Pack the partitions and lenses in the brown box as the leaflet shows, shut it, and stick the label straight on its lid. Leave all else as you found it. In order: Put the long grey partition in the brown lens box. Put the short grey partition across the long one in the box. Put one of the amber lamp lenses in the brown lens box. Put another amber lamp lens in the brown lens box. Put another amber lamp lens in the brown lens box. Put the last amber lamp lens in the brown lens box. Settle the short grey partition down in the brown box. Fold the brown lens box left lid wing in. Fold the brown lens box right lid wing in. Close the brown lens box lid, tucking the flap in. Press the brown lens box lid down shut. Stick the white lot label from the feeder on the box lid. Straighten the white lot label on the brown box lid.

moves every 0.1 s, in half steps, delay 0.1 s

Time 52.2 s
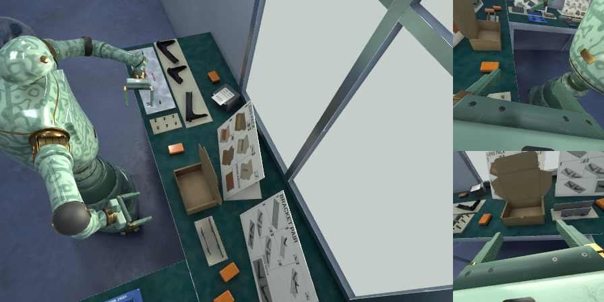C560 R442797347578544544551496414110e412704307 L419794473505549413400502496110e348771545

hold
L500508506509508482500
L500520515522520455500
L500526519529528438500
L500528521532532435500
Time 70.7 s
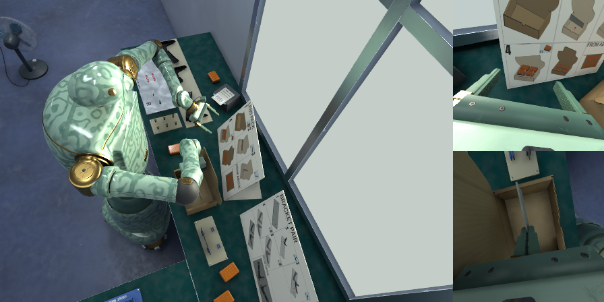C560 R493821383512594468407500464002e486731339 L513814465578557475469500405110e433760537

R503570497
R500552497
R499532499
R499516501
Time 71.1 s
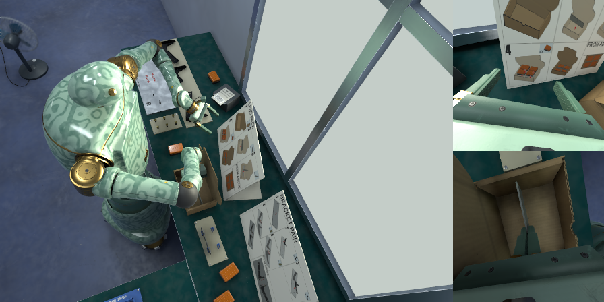C560 R493835382512594468407500464002e485742340 L513814465578558475469500405110e433760537

R499506501500500500522
hold
hold
hold
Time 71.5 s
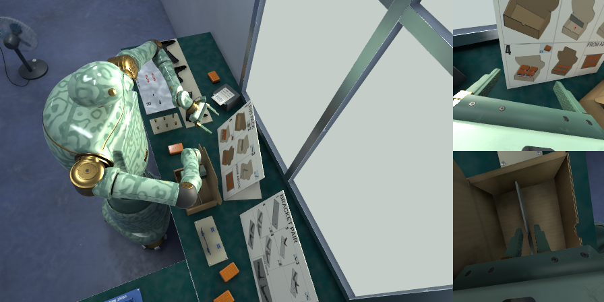C560 R493837382512594468407500464024e484744340 L513814465578558475469500405110e433760537

hold
hold
R500470500
R500440497
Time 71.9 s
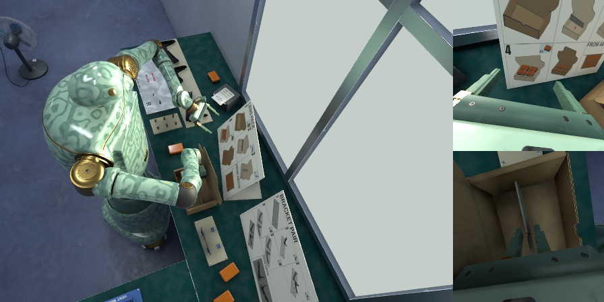C560 R493837382512594468407500464024e484744340 L513814465578558475469500405110e433760537

R503430482
R505438461
R511460428
R517484405500500500503
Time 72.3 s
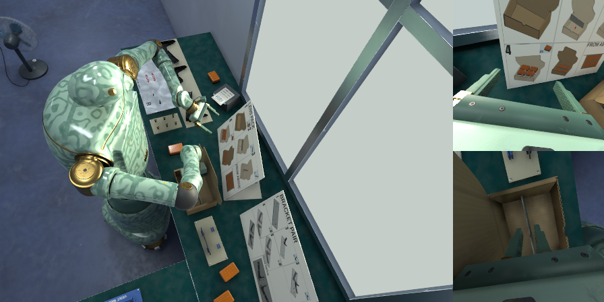C560 R494824378513594469407500464024e485733334 L513814465578557475469500405110e433760537

R518496393
R518496391
R519496392
R518496393500500500507
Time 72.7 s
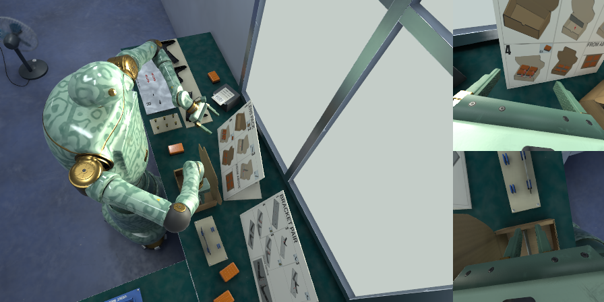C560 R498822356513594469407500464027e479730314 L513814465578557475469500405110e433760537

R518496393
R519496401
R511496437
hold
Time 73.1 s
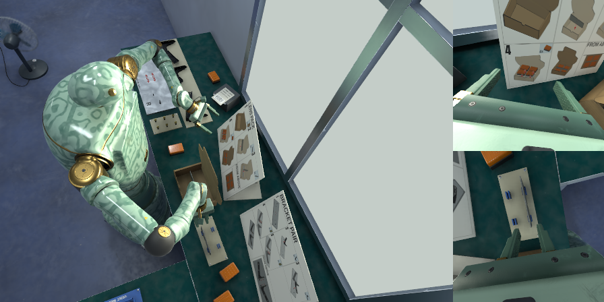C560 R502821332512594469407500464034e466729295 L513814465578557475469500405110e433760537

R500498500497500500500
hold
hold
hold
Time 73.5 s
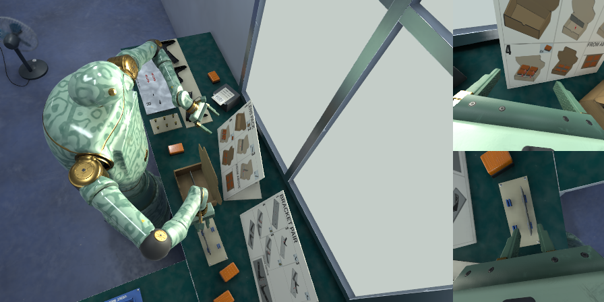C560 R502821331512594468407500464034e466729295 L513814465578558475469500405110e433760537

hold
hold
hold
R503528492
R508556485
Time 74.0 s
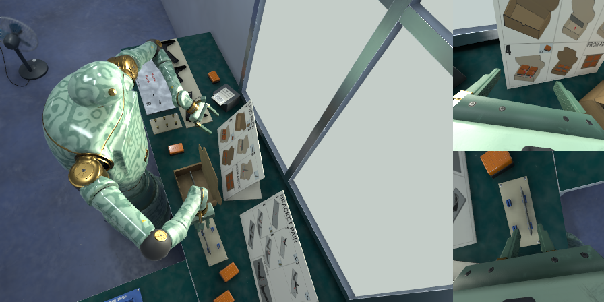C560 R503821331512594468407500464034e467729295 L513814465578557475469500405110e433760537

R508556482
R507542486
R504534489
R503528492
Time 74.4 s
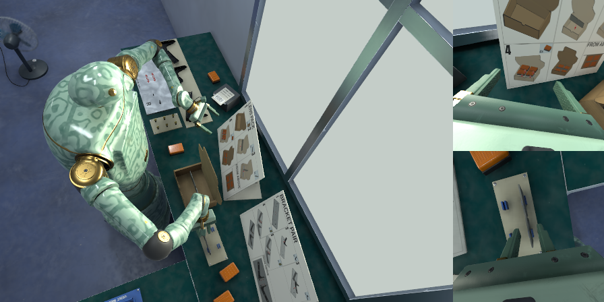C560 R504833327512594468407499464034e467736296 L513814465578558475469500405110e433760537

R502516493
hold
hold
R499498501501502499466
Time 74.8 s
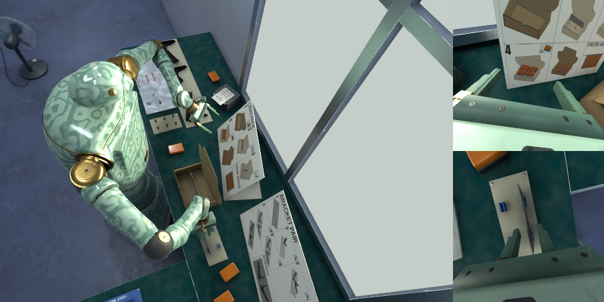C560 R505836326512594468407500464034e467738297 L513814465578558475469500405110e433760537

hold
R500500500500500500500
hold
R500500500
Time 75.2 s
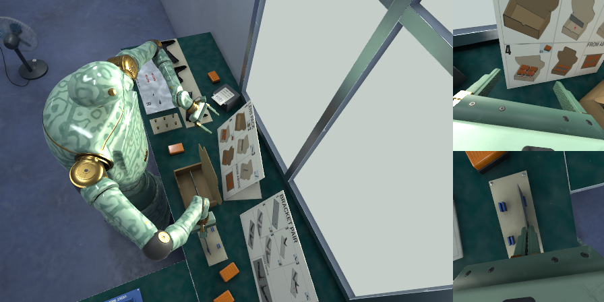C560 R504836326512594469407500464002e467738297 L513814465578557475469500405110e433760537

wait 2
R500474500e491496487
R500450503499496499500e484488479
R495446518499484499500
R488454535500470500500
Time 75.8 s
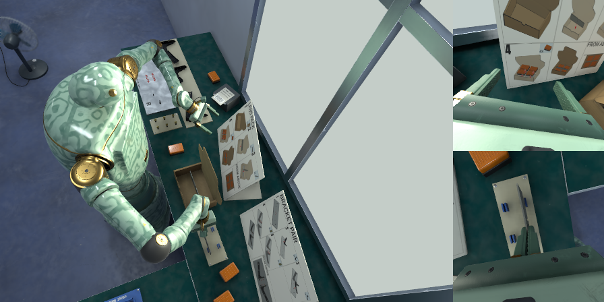C560 R505831327513594469407500463001e465737294 L513814465578558475469500405110e433760537

R487462546500460500500
R487466552500454500500
R484470554500452500500
R484470554500452500500
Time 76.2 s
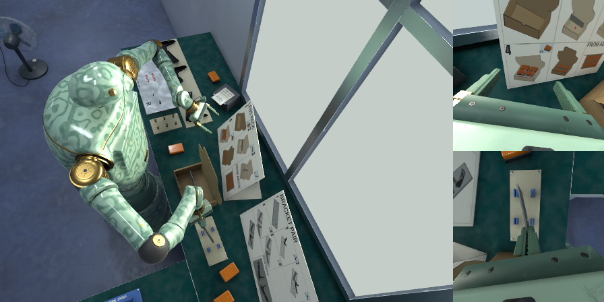C560 R502821337523594474424501435001e465733294 L513814465578558475469500405110e433760537

R484474557500452500500
R484480560500452500500
R482484561500452500500
R481488560500450500500
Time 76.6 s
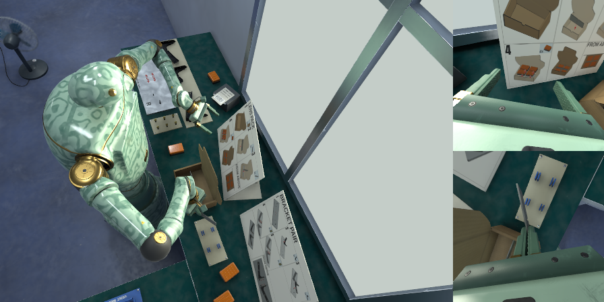C560 R499816348529594483448500414001e467731295 L513814465578558475469500405110e433760537

R482494558500452500500
R482498556500456500500
R482500556501456499500
R481504557501456499500
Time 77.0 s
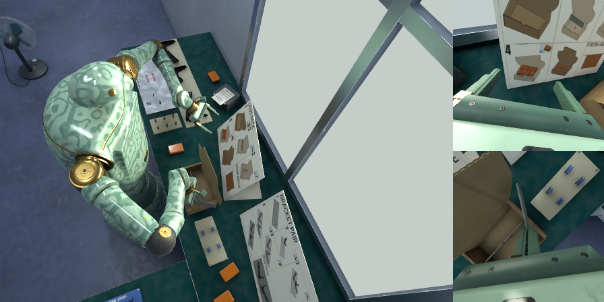C560 R495815361534594493482500402001e470732300 L513814465578558475469500405110e433760537

R479508558500456500500
R479510561500454500500
R479512561500454500500
R481512557503456500500
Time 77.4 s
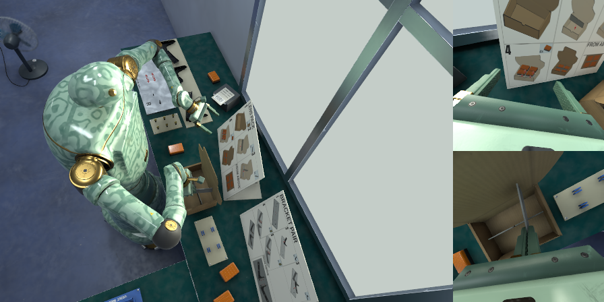C560 R491816374534594505516499401001e474734305 L513814465578558475469500405110e433760537

R488506535503472500500
hold
hold
R499500499
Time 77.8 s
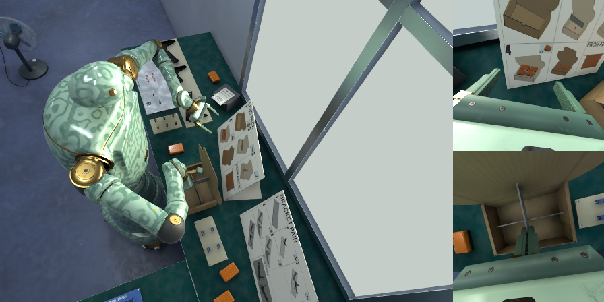C560 R488818382532594513537500407001e476736309 L513814465578558475469500405110e433760537

hold
hold
hold
R495522507
R492544512
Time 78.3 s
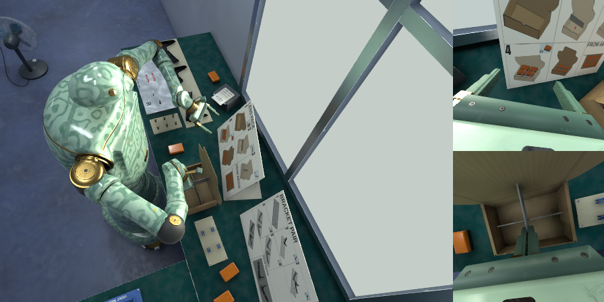C560 R488819382532594513536501407001e476736309 L513814465578557475469500405110e433760537

R494540508
R499524501
R499516499
R499514499
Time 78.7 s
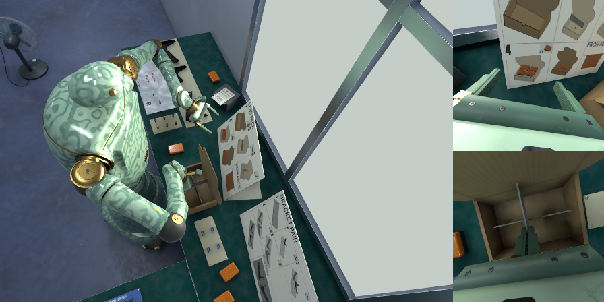C560 R487826383532594513536500407001e476742312 L513814465578558475469500405110e433760537

R499516499
R499520499
R502518496
R503514492
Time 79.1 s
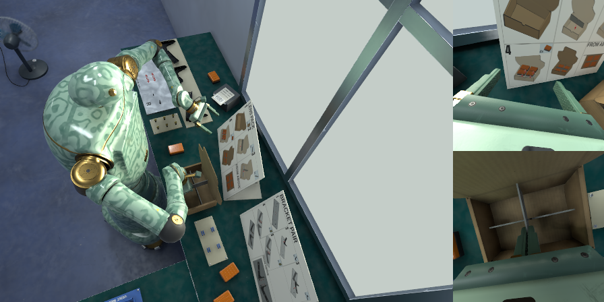C560 R487830383532594513536500407001e476745312 L513814465578558475469500405110e433760537

R502512490
R502508493
R500506500
R498506504
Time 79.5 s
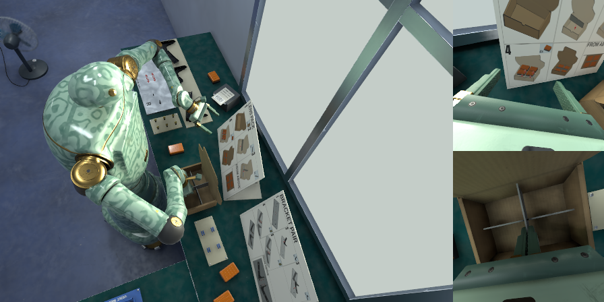C560 R488833381532594513536501407001e475746311 L513814465578558475469500405110e433760537

R499506501
R502508496
R502516496
R500522500
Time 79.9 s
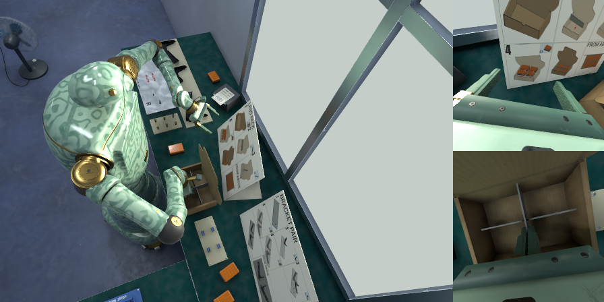C560 R488835381532594513536500407001e475748311 L513814465578557475469500405110e433760537

R499516499
R500506494500502500522
R501506492
R502502496499500499500
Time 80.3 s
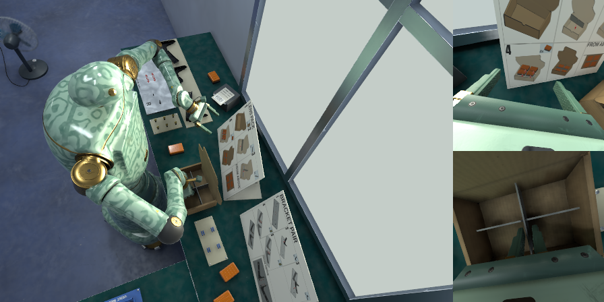C560 R488837381532594512535500406024e474749311 L513814465578557475469500405110e433760537

hold
hold
hold
hold
R499472499
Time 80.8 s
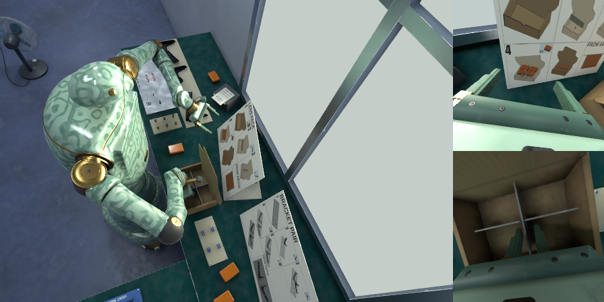C560 R488837381532594512536500407024e474749311 L513814465578557475469500405110e433760537

R500446497
R505432488500506500500
R515434471499514499506
R529452442500526497500
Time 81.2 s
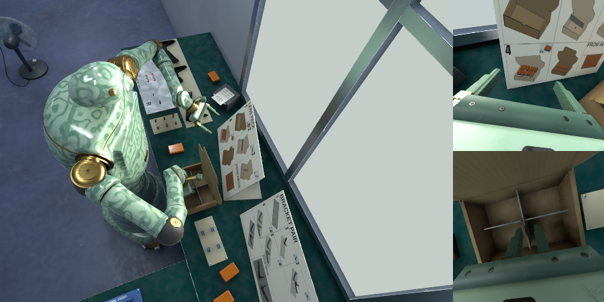C560 R489826379533594511533500406026e474740307 L513814465578557475469500405110e433760537

R540474419500536497517e472466450
R548484407499542496500
R550486405496544496518
R547486405497542497500
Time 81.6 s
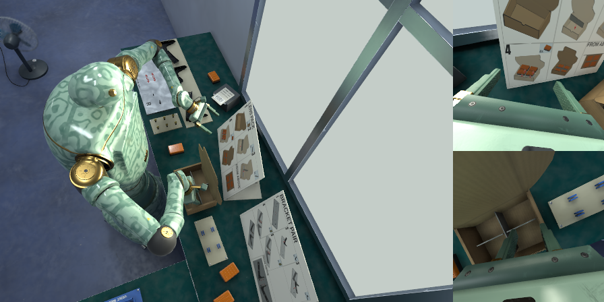C560 R497820364537593503510499401047e469735298 L513814465578558475469500405110e433760537

R547488405499542496517
R548494404498544494500
R546500404498544494514
R544504405499542496500
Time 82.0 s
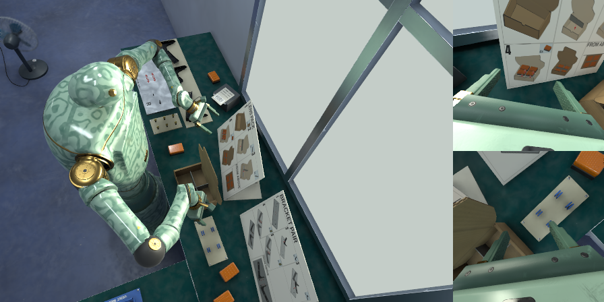C560 R507818343538592489478498403082e462733290 L513814465578557475469500405110e433760537

R545508406499542496500
R544514405496542496500
R544516405496542496500
R544518408499542496500
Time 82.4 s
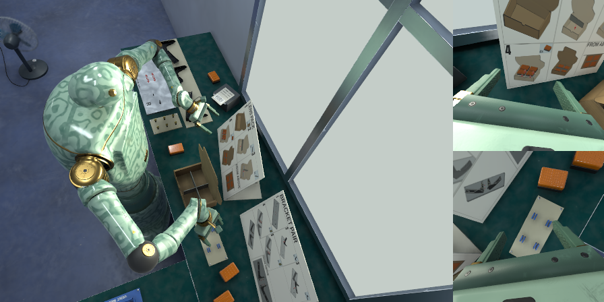C560 R517820322536590476448498415096e458733287 L513814465578557475469500405110e433760537

R544520408499542496500e512508511
R544522408498542494500
R542518415498540494500
R524510449499524496500
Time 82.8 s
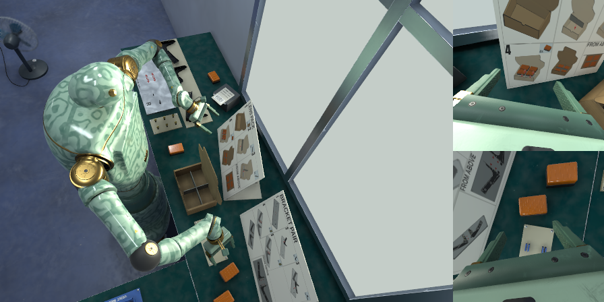C560 R527825301529589465423499436096e460736289 L513814465578558475469500405110e433760537

R507502483499508499500
hold
hold
hold
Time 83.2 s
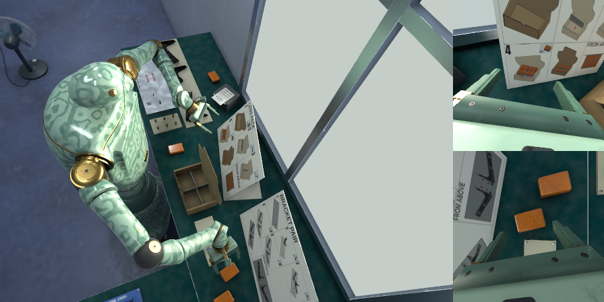C560 R530826294526588461417500445096e461737290 L513814465578557475469500405110e433760537

hold
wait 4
R500500503
hold
hold
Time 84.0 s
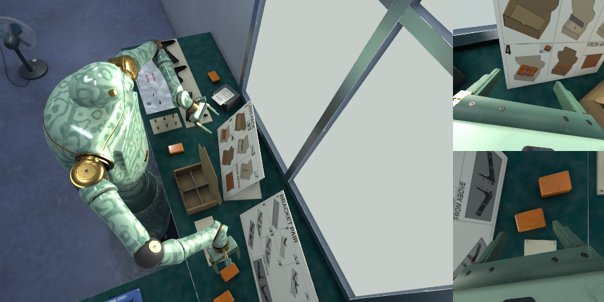C560 R530826295526588461417500444096e461737290 L513814465578558475469500405110e433760537

hold
R504522483500498500500
R509542471500496500500
R509542474
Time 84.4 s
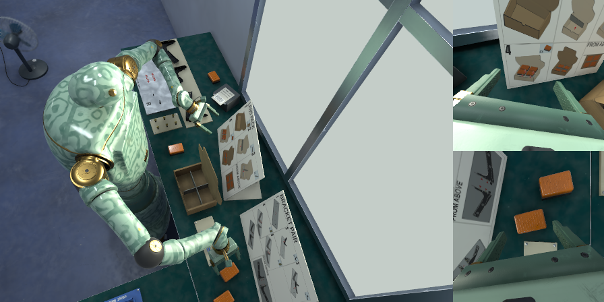C560 R530830293526588461417500444096e461738291 L513814465578557475469500405110e433760537

R508532482
R507524486
R506522489
R505514493
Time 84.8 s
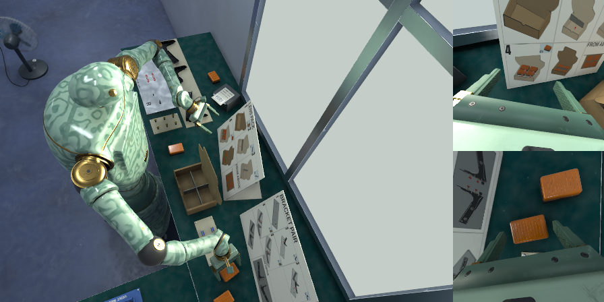C560 R532836289527588461418500443096e463743293 L513814465578558475469500405110e433760537

hold
hold
R499498501500498500478
hold
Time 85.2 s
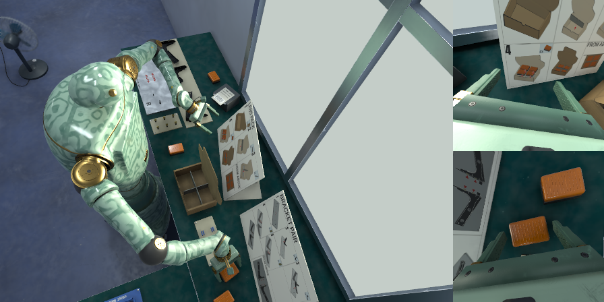C560 R533838288527588461418500443090e463745294 L513814465578557475469500405110e433760537

hold
hold
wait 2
R499470499
R497444503
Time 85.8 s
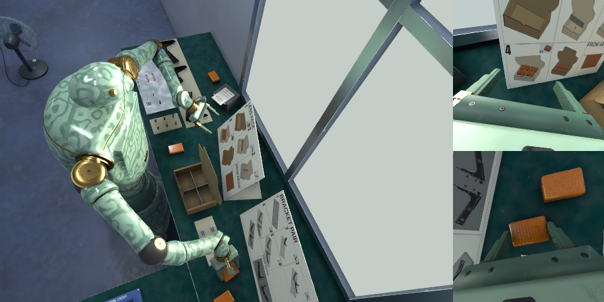C560 R533837288527588462418500442075e463745294 L513814465578558475469500405110e433760537

R485438529500490500500e483458475
R472450556500478500500e480462475
R463462578500470500500e481472479
R458472591500466500500
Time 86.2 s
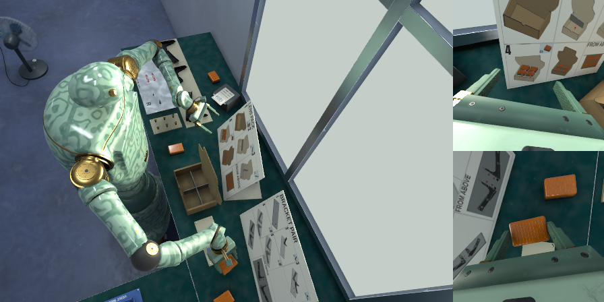C560 R529825297531588465425500434075e459737289 L513814465578557475469500405110e433760537

R454476596500466500500
R453478598500464500500
R456480598500464500500
R457482599500464500500
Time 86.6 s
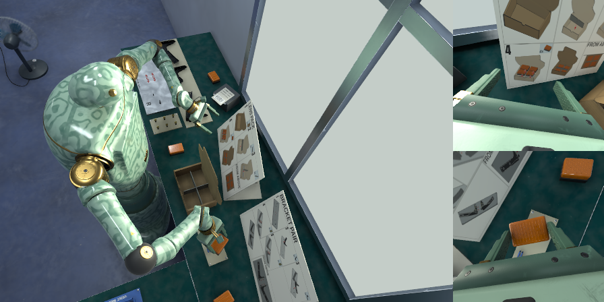C560 R519820317540588474445500416075e456734286 L513814465578557475469500405110e433760537

R460486602500464500500
R460490602500464500500e526496520
R461494604501464501500
R465496606501464501500
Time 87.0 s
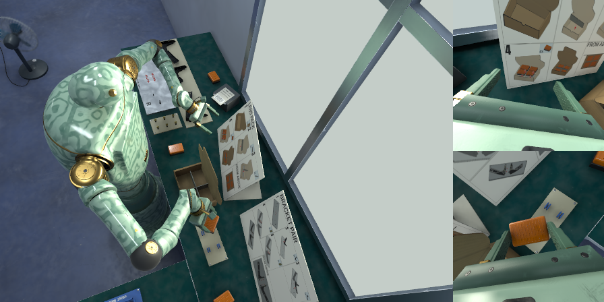C560 R511817340545588486470500405075e460733289 L513814465578558475469500405110e433760537

R468498606500464500500
R468500606500464500500
R465502606500464500500
R465502606500464500500
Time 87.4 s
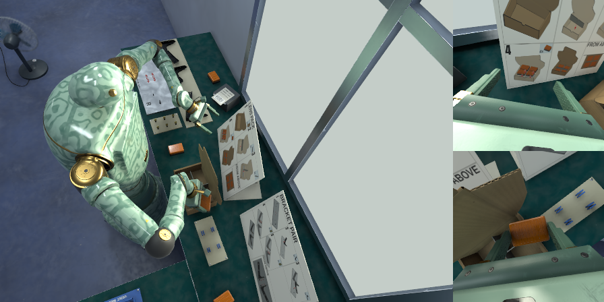C560 R504817363547588498496500400075e469735298 L513814465578558475469500405110e433760537

R467500607500464500500
R467500607501464501500
R465502606501464501500
R469502597500466500500
